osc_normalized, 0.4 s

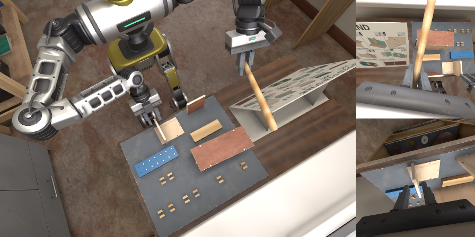R 348 -91 111, 44 0 -90, -1 100 0, 31. L 424 225 315, 41 -10 -91, -25 -97 -1, 12. Base. Camera 638 -88 806, -33 11 -94, 47 88 -6

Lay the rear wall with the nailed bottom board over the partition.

[0.221, -0.171, 0.194, 0.014, 0.016, -0.014, 0.43, 0.000, 0.000, 0.000, 0.000, 0.000, 0.000, 1.00, 0.000, 0.000, 0.000]
